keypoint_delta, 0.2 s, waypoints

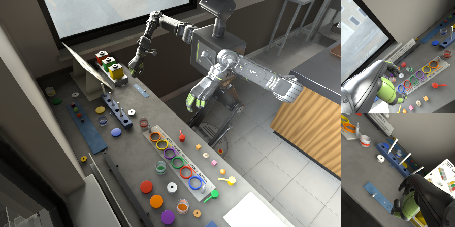R -216 847 1140, -1 100 1, -65 0 -76, 14, tips 17 27 106, 17 67 108, 6 44 74, -10 40 66, -21 39 60. L 119 615 628, 1 100 0, 83 -1 55, 58, tips 15 -11 124, 24 -83 125, 7 -83 125, -10 -40 66, -22 -39 60. Base. Camera 962, 0 73 68, 100 -1 0

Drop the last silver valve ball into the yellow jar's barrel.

R530531476504500505500500496t500499500i500500500m500500500l500500499 L500500500496499498504499503t500499500i500500500m500501500r500499499l501500499 B500500500
